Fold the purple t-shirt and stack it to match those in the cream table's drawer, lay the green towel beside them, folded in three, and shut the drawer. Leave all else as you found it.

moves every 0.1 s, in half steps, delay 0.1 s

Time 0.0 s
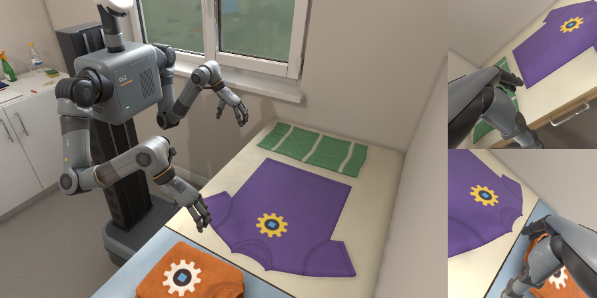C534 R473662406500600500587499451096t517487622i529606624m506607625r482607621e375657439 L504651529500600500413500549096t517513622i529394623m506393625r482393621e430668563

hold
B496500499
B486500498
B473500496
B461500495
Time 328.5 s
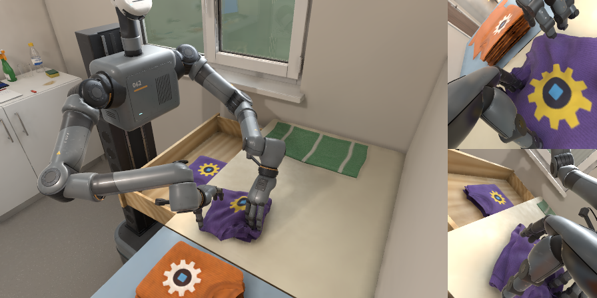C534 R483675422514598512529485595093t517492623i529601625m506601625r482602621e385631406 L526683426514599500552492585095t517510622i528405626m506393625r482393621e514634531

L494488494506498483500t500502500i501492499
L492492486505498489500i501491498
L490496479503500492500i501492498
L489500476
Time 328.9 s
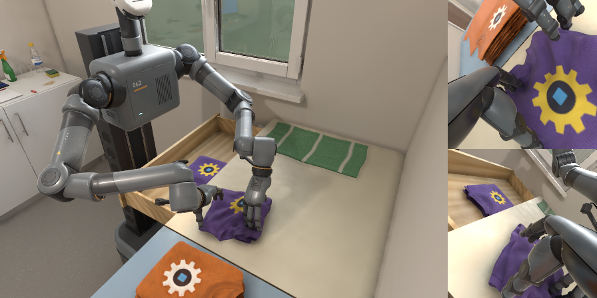C534 R483675422514598511529485595093t517492623i529601625m506601625r482602621e385631406 L525681424525597505549483586096t517513622i529397624m506393625r482393621e514632529

L489500472
L489500472
L488500471
L489502472
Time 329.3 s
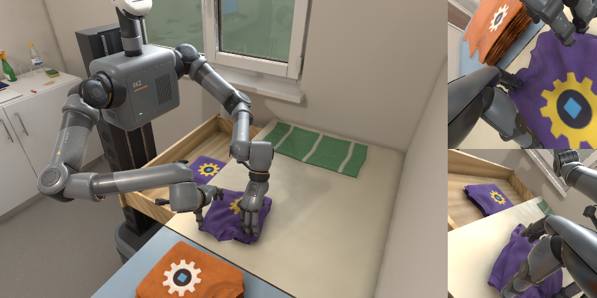C534 R483675422514598511529485595093t517492623i529601625m506601625r482602621e385631406 L523681418526596505549483585096t517513622i529396624m506393625r482393621e512630523

L489500472
L489500472
L488502474
L489502472
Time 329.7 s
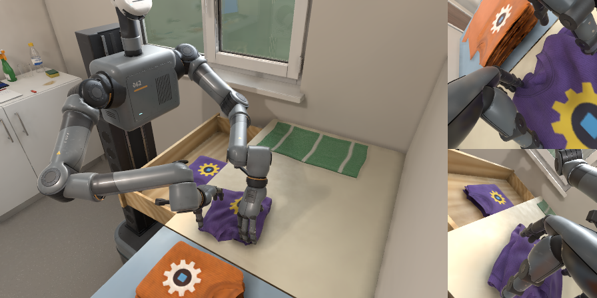C534 R483675422514598511529485595093t517492623i529601625m506601625r482602621e385631406 L521682412526596505549482585096t517513622i529396624m506393625r482393621e508629517

L488500474
L489496476
L492490483
L495480490
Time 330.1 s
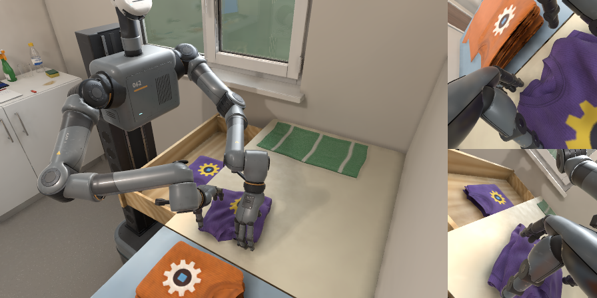C534 R483675422514598511529485595093t517492623i529601625m506601625r482602621e385631406 L518681407526596505549482585096t517513622i529396624m506393625r482393621e505626511

L499474494
L499474497
L498478499
L498484499
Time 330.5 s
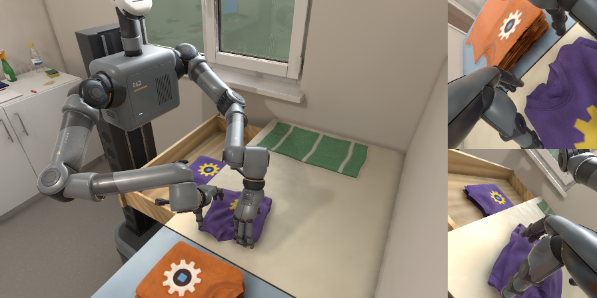C534 R483675422514598511529485595093t517492623i529601625m506601625r482602621e385631406 L518676405526596505549483585096t517513622i529396624m506393625r482393621e505624509

L500490500
hold
hold
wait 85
R505500503497502501500r500499500 L502500504501498503500t500494501i500501500m500501499r500501500
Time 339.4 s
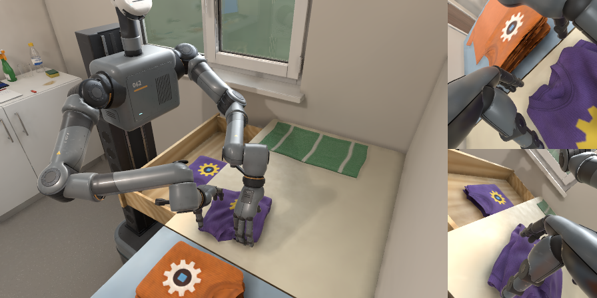C534 R483675422514598511529485595093t517492623i529601625m506601625r482602621e385631406 L518674405526596505549483585096t517513622i529396624m506393625r482393621e505623509

R511500505496502502500t500505500i499495500m500494500r501493500 L505502508498496506500t500487502i499506501m500507500r501507500
R517502506496502507500t500511500i499489500m500489500r501488500 L507502512497494508500t500483502i499511501m500512500r501512500
R522502507495502508500t500512500m500489500r501488500 L509502515496492510500t500486500i499509499m500512500r501511500
R522502507496502507500t500510500i499492499m500490500r500495500 L508504517497492512500t500496500m500512500r501511500
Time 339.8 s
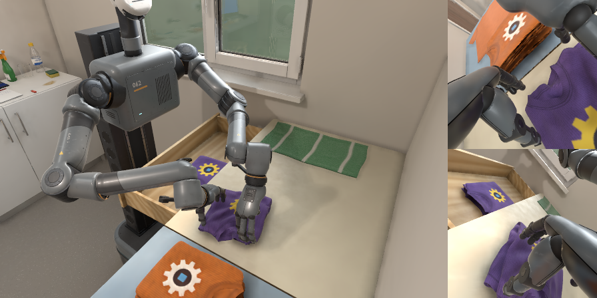C534 R486676423511599508531489594077t517500624i528593625m506594625r483593621e388631406 L518675407521598504547486587079t517499624i528406627m506402625r483402621e506625511

R522502507496504507500t500504500i500497500m500495500r500495500 L508504517497492512500t500496500i500505499m500510500r500505500
R522502507493504507500t500503500i500496500m500497500 L506504516497492512500m500505500r500505500
R522502507493502507500t500506500i500498500 L508504514498492511500t500495500i500501500m500499500r500504500
R522502507496502507500t500501500i500499500 L509504515498492511500t500490500i500503500m500499500
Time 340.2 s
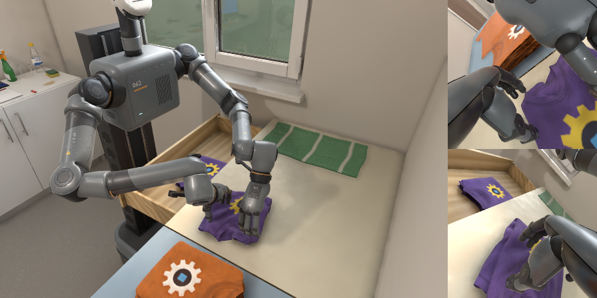C534 R490676425506600504533494594064t517506624i527587625m506587625r484587621e394631406 L520676411512599503542492590065t517494624i527412625m506412625r484410621e508628516

R522504507496504507500t500504500i500499500m500498500 L508504517497492512500t500500499i500499500m500501500
R519506507494504506500t500498500m500499500 L508504517497492512500t500494500i500504500m500505500r500501500
R515508507495502504500 L508506514498494511500t500505500i500501500m500503500
R512512503 L506510513497494508500m500501500
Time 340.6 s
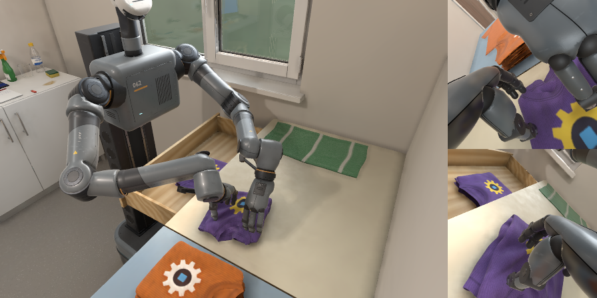C534 R495678426501600500536500593060t517509624i527586625m506586625r484586621e400630406 L522677414504600501538498593058t517488623i527414625m506414625r484413621e510630520

R508518503499500502500 L505516510498496506500
R503520499 L503520507498498503500t500502500
R502520501 L501524506
R501520503 L501524506
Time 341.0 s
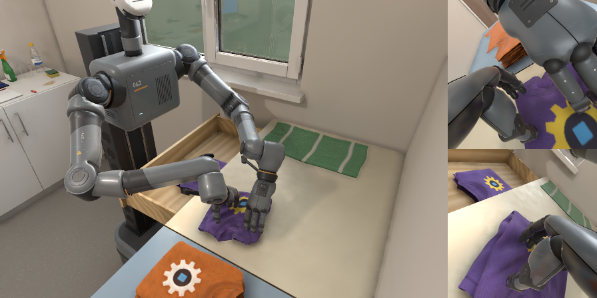C534 R496681426500600499536501593062t517507624i527586625m506586625r484586621e402631407 L522681416500600500535500594062t517493624i527414625m506414625r484413621e509633523

R500518500 L501520503
R500512500 L502516501
R500508500 L500512500
L499506502
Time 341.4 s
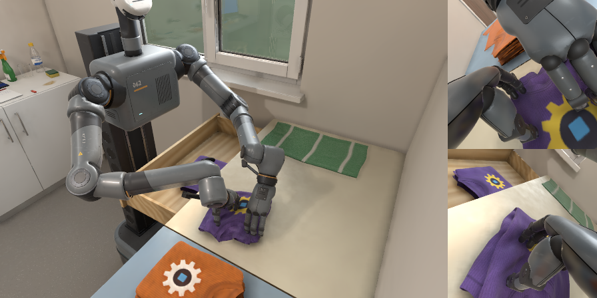C534 R496685426500600499536501593062t517507624i527586625m506586625r484586621e403633408 L523684416500600500535500594062t517493624i527414625m506414625r484413621e509634523

hold
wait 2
R500502500 L500502500
hold
R500504500 L500502500i500499500
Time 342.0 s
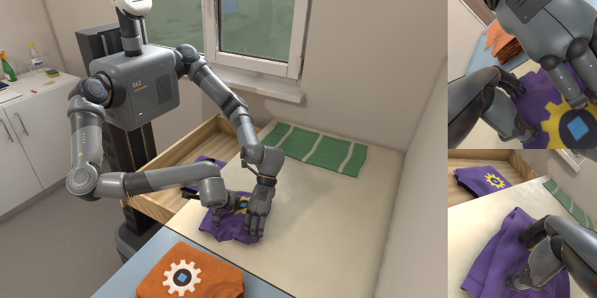C534 R496685426500600499536501593062t517507624i527586625m506586625r484586621e403633408 L523685416500600500535500594062t517493624i527414625m506414625r484413621e508635523

L500504500
hold
hold
R500502500
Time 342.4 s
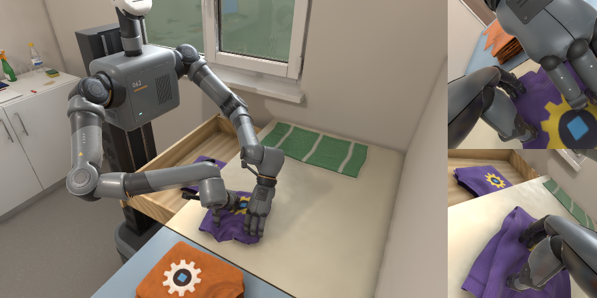C534 R496685426500600499536501593062t517507624i527586625m506586625r484586621e403633408 L522685416500600500535500594062t517492624i527414625m506414625r484413621e508635523

L500504500
R500504500 Li500500499
R496502502
R491502504
R488502504
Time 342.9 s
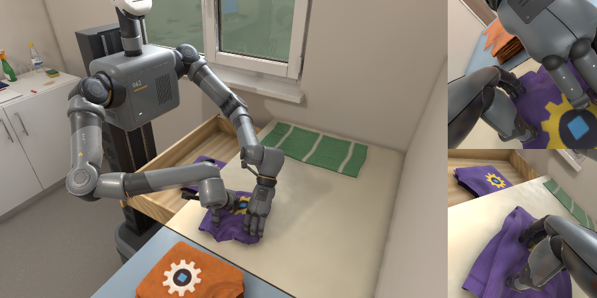C534 R496686427500600499536501593062t517507624i527586625m506586625r484586621e402633408 L522686416500600500535500594062t517492624i527414624m506414625r484413621e508635523

R485502505
R484502506i500500499 L500504500
R485504505 Li500500501
R488504504
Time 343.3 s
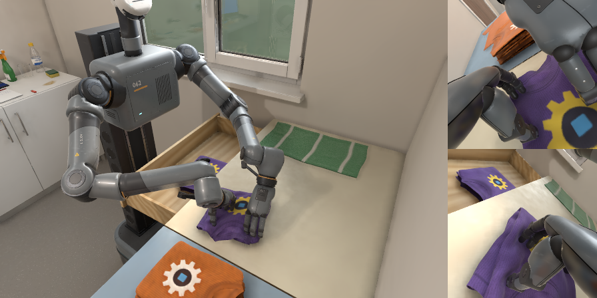C534 R493686428500600499536501593062t517507624i527586624m506586625r484586621e399634408 L522686416500600500535500594062t517492624i527414624m506414625r484413621e508635523

R490502505m500501500 Lt499501500
R491502504 Lt499501499
Rm500501499
Rt501500499
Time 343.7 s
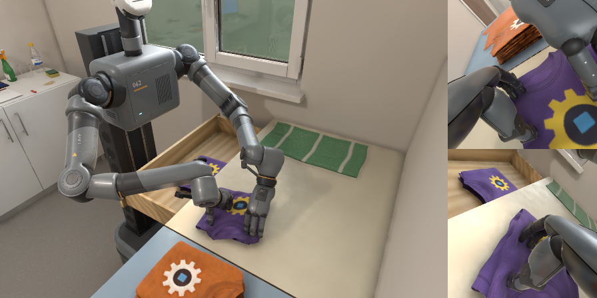C534 R491686428500600499536501593062t516507624i527586624m506586625r484586621e397634408 L522686416500600500535500594063t517493623i527414625m506414625r484413621e508635523

Ri500500501
hold
Rt501500500
R499504502m500500501 L502504501t500500501
L502506501496500502500
R500506500t502501501 L502506501493500503500
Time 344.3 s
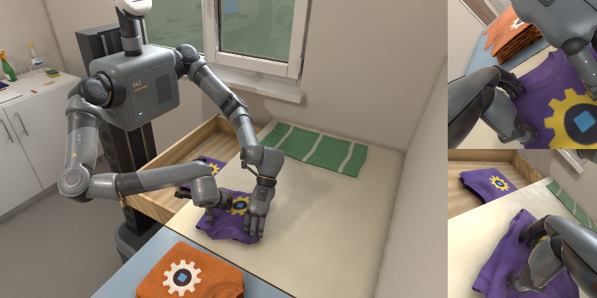C534 R491686429500600499536501593063t516507623i527586625m506587624r484586621e397634408 L522686416500600499535501594063t517493623i527414625m506414625r484413621e508635523

L502506501493500503500
L502506501
R498508499 L502508501
hold
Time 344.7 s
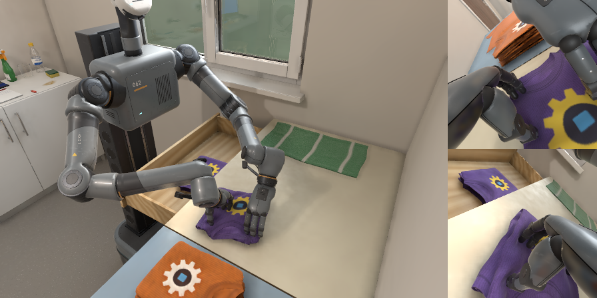C534 R491686428500600499536500593062t517507624i527586625m506586625r484586621e397634408 L522686417498600495535505593063t517493624i527414625m506414625r484413621e508636525

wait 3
Rt501502500i500499500m500498500r500498500 Lt500498500i500502500m500502500r500502500
Rt500505500i500496500m500495500r500495500 Lt500495500i500504500m500505500r500505500
L500510500i500504500
Ri500495500m500495500r500495500 Lt500495500i500505500m500505500r500505500
R500508500t501505500i500495500m500495500r500495500 L503508499t500495500i500505500m500505500r500505500
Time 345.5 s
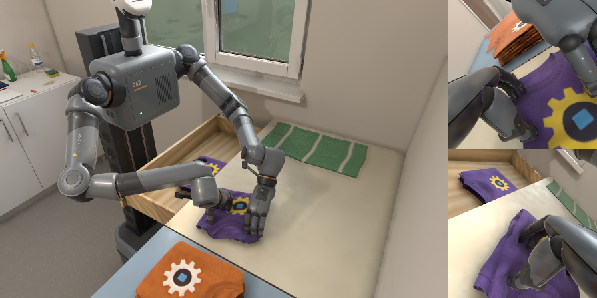C534 R491686429500600499536500593057t516510624i527584625m506583625r484582621e397634408 L522686417498600495535505593058t517491624i527416625m506418625r484418621e508636525

Rm500495500r500495500 L503508499m500505500r500505500
Rt501505500i500495500m500495500r500495500 Lt500495500i500505500m500505500r500505500
Rt501505500i500495500m500495500r500495500 Lt500495500i500505500m500505500r500505500
Rm500495500r500495500 L503510499i500505500m500505500r500505500
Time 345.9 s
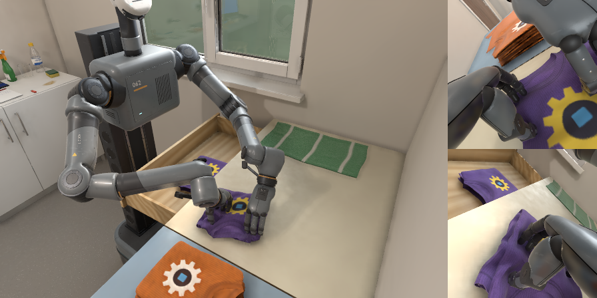C534 R491686429500600499536500593051t516512624i527580625m506579625r485576621e397634408 L522686417498600495535505593051t517489624i527420625m506423625r485423621e508636525

Rt501505500i500495500m500494500r500495500 Lt500495500i500505500m500505500r500505500
Rt501505500i500495500m500494500r500495500 Lt500495500i499505500m500505500r500505500
Ri500495500m500494500r500495500 Lt500495500i499506500m500505500r500505500
Rt501505500i500495500m500494500r500495500 Lt500494500i499506500m500505500r500505500
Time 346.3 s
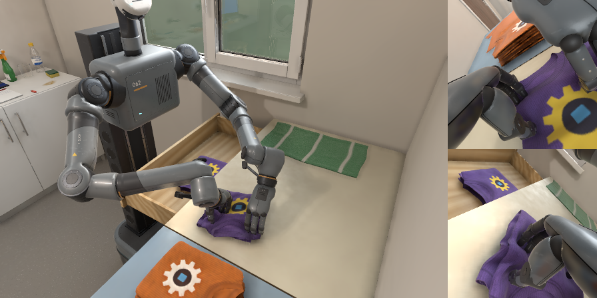C534 R491686429500600499536500593043t516515624i526576625m506573625r485570621e397634408 L522686417498600495535505593044t517486624i526424625m506428625r485430621e508636525

Rt501505500i500495500m500494499r500495500 Li499506500m500506500r500505500
Rt501505500i499495500m500494499r500495500 Lt500494500i499507500m500506500r500505500
Rt501506500i499495500m500494499r500495500 Lt500494500i499507500m500506500r500505500
Ri499494500m500495500r500495500 Lt500494500i499508500m500506500r500505500
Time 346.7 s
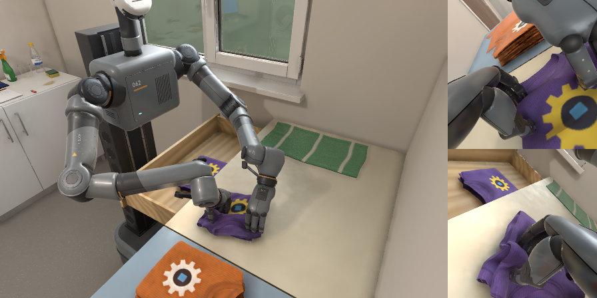C534 R491686429500600499536500593036t516517624i526571625m506568625r486565621e397634408 L522686416498600495535505593035t517483624i526429625m506434625r486436621e508636524

Rt501506500i499494500m500495500r500495500 L502510501t500493500i499509499m500506500r500506500
Rt501507500i499494500m500495500r500495500 L502510501500500500500t500493500i499509499m500506500r500506500
R499508497t501507500i499493500m500494500r501494500 Lt500493500i499509499m500506500r501506500
Rt501508500i499493500m500494500r501494500 Lt500492499i499508499m500506499r501506500
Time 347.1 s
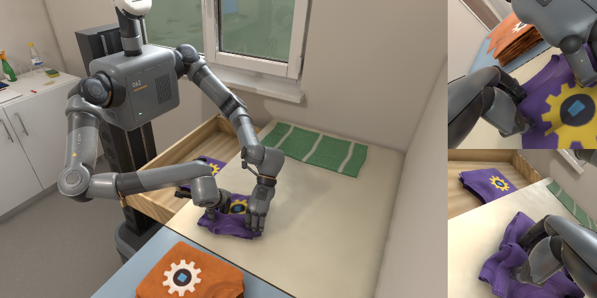C534 R491686429500600499536501593028t516520624i525567625m506563625r486559621e397634408 L522686416498600495535506593024t517479624i525437625m506441625r487443621e508636525

Rt501503499i499492499m500494499r501494499 Lt500491499i499508499m500507499r501506500
Ri499491499m500493499r501493499 Lt500496499i499508499m500507499r501506500
Ri499491499m500493499r501493499 Li500502499r500505499
R499508497i499492499 L504510500m500506500
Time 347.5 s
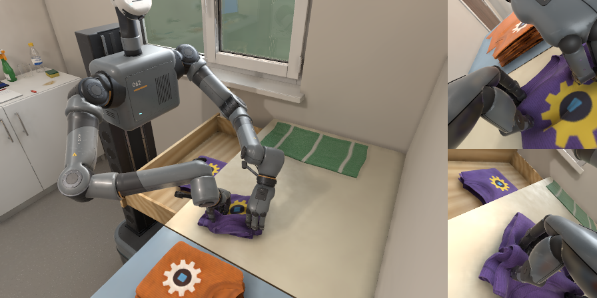C534 R491686429500600499535501593021t516521624i525560626m506557625r487553621e397634408 L522686416498600495535506593016t517476624i524442626m506447625r487450622e508636525

Ri499492499m500494499r500495500 Lt500490499i499507498m500502499
Ri499492499m500494500 Lt502475493i499516495m500506496r500501500
Rt501504500i499494499m500494500 Lt503462485i498523490m500510493
Rt502510499i499494498m500497499r500498499 Lt504460482i498524488m500512493
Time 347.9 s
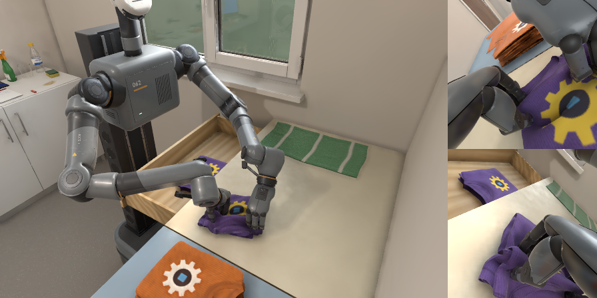C534 R491686429500600499535500594017t516520624i524554626m506552626r487549622e397634408 L522686416498600495535506593007t517470623i524445625m506449624r487452621e508636525

Rt503527494i499485494m500493496 Li498523489
Rt505542486i498479490m500488493 Lm500513494
Rt506546481i498477488m500487492 L504510500t505463483i498524489
Rm500487493 Lt505462482i498525488m500515493
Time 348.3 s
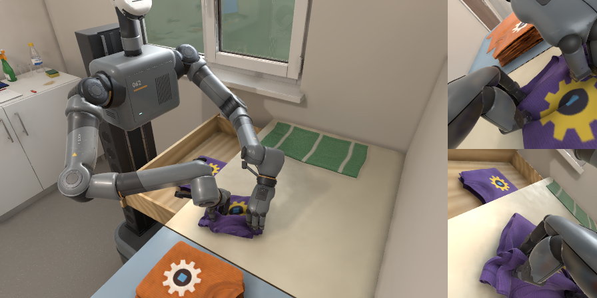C534 R491686429500600499535501593009t515524624i524549624m506550625r487549622e397634408 L522686416498600495535506593005t517469623i524446625m506448625r487452621e508636525

R498510499t507543481i498476487m500486493
Rt507543481 Lt505461481i498526488m500516492
R498508499t508543481
Rt508544481m500485492 Lt505460481
Li498526487
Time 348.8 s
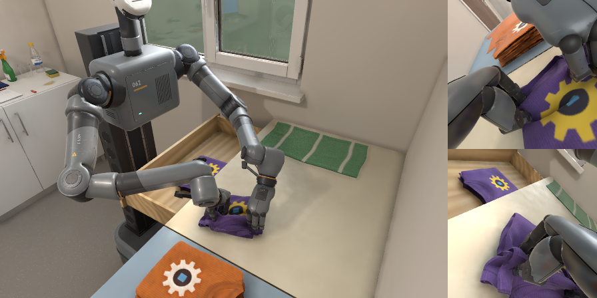C534 R491686429500600499536501593007t514526623i524549625m506550626r487549622e397634408 L522686416498600495535506593004t517469623i524448625m506449625r487452621e508636525

R498510499 L503510502
Lt506459480
Lt506458480
hold
R498508499
Li498526487
L504510500
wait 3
R500510500
hold
R498508499
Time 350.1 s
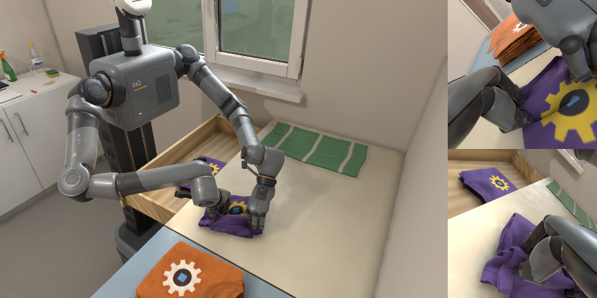C534 R491686429500600499536501593007t514527623i524550625m506551626r487549622e397634408 L522686416498600495535506593004t517470624i524449625m506450626r487452621e508636525

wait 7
R501502503 L507504504
R501496506499500502500 L506496509
R502486508497502501500 L507488512498502499500
R504476512496502500500 L507478512497502498500
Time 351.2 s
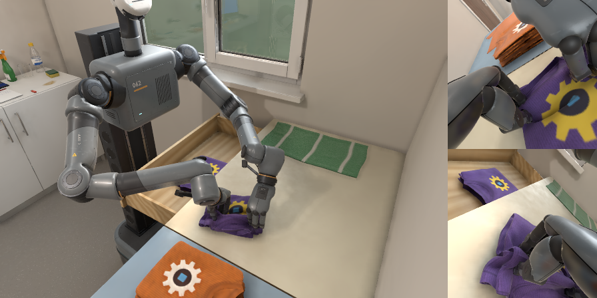C534 R491685429500600498536502593007t513527623i524550625m506551626r487549622e397634408 L522685417498600495535506593004t517470624i524449625m506450626r487452621e508636526

R504470512496500500500 L506472513
R504470512496500500500 L506470513497500498500
R504472512496502500500 L504472512497502498500
R504472512496502500500 L502474511497502498500
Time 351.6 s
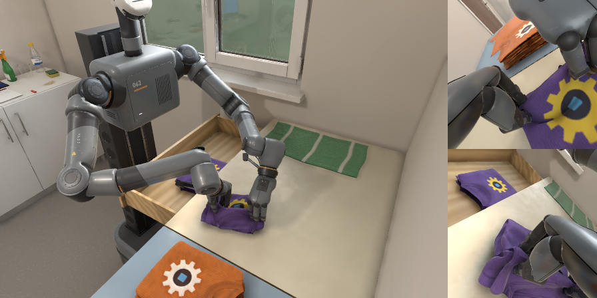C534 R492679432501600495536505593007t513527623i524550625m506551626r487549622e397632407 L523679420499600492536508593004t517470624i524449625m506450626r487452621e510637530

R504470512496500500500 L502474511
R505470510496500500500 L502472511498502499500
R504474509494502501500 L504474509497502498500
R504478509 L502478508
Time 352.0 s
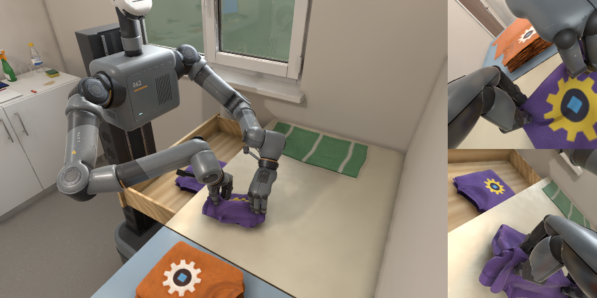C534 R493673434501600491537508592007t513527623i524550625m506551626r487549622e398630406 L524673422500600490537509592004t517470624i524449625m506450626r487452621e512637533

R502484508 L502484508
R501488506498500499500 L501490506
R501494503 L501496503
L500498500
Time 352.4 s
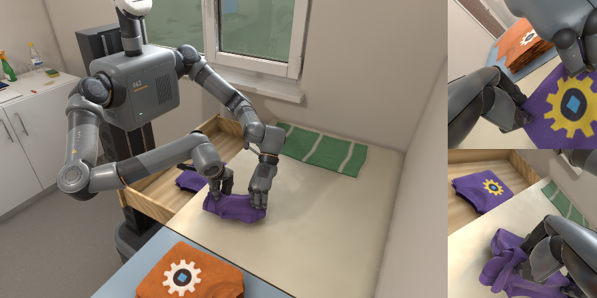C534 R493669435501599489538510592007t513527623i524550625m506551626r487549622e399629405 L524670424501599489537509592004t517469624i524449625m506450626r487452621e513636535

hold
hold
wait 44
R502490508 L503492507498502499500
R506480516500502500500 L504482512
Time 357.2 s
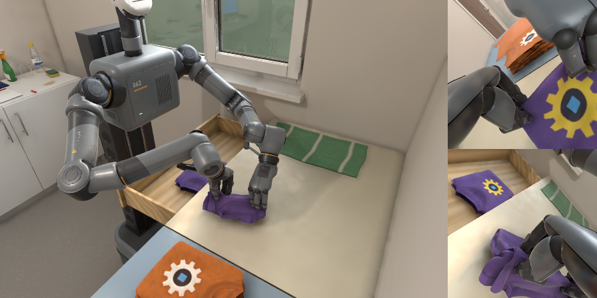C534 R493669435501599489538510592007t513527623i524550625m506551626r487549622e399629405 L524670424501599489538510592004t517470624i524449625m506450626r487452621e513636535

R512470526498504499500 L507474519498504496500
R513462532497506501500 L508468524498504496500
R514460535497506501500 L510466525498504499500
R514460535498506499500 L510466525498506499500
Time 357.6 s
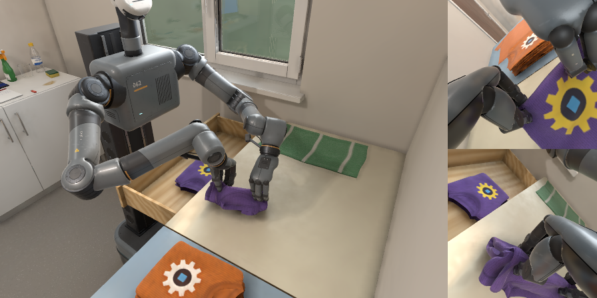C534 R496662441500599488541511591007t513527623i524549625m506551626r487549622e402628405 L526664428503599487540510591004t517469624i524449625m506450626r487452621e515636538

R514460535498506499500 L508466524498506496500
R515460533498504499500 L508466524498506496500
R516462534498504499500t509543481 L508464524498506499500
R517466537498506499500 L510466525498504499500
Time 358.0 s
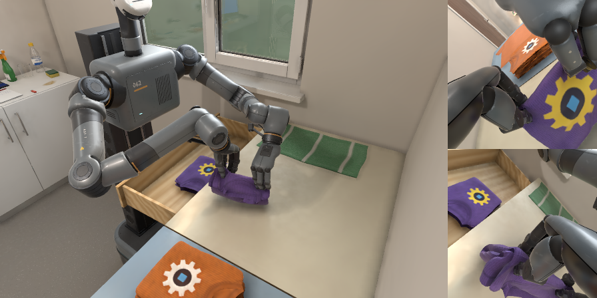C534 R499654449501599487544511589007t513527623i524550625m506551626r487549622e408626405 L528657433504599485544511589004t517469624i524449625m506449626r487452621e517634543

R518472540498508499500 L510470525497504498500
R519476541498510499500 L512474529498506496500
R522484544498512499500 L511478531498510499500
R525490547497514501500 L515482533497514498500
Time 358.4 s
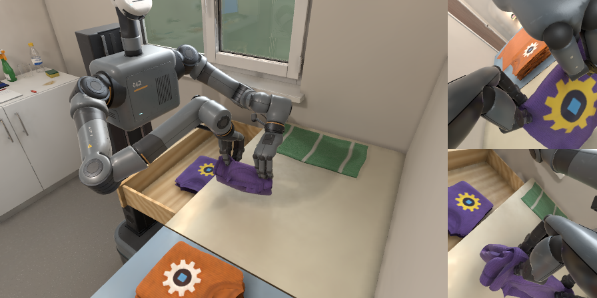C534 R503648457501599485550512586006t512527623i524549625m506551626r487549621e415624407 L530650439506598483548512587004t517469624i524449625m506449626r487452621e519633547

R526492545497516501500 L515488536497516498500
R525494547500516500500 L519490538497518498500
R525494547500514500500 L519490538497518498500
R525494547498514499500 L519492538497518498500
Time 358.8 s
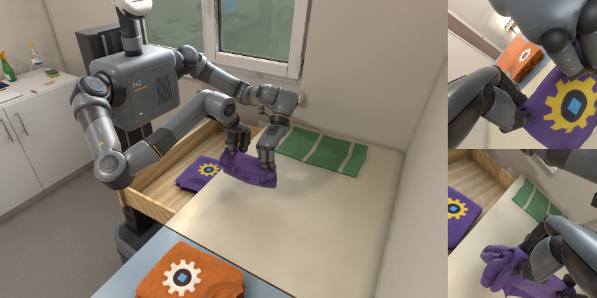C534 R508647468498599485560513579006t512527623i524549625m506551626r487548621e423624410 L534648447505598480559514580004t517469624i524449625m506449626r487452621e520631552

R527492548498514499500t510543481 L518494540497518498500
R527494548498514499500 L518494540497516498500
R523496543497514501500 L515494536498514499500
R520494536498512499500 L514494530498514499500
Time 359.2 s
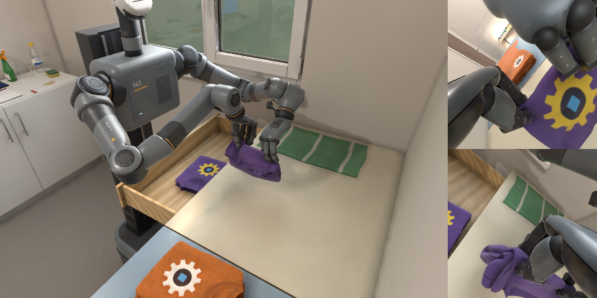C534 R514645478497599483568515572006t511527623i524549625m506551626r487549621e432623415 L537646455504597476568515572004t517469624i524449625m506449626r487452621e521631558

R513496527498508499500 L510496521498512499500
R508496517500506500500 L508498514
R504498509 L503498507500504500500
hold
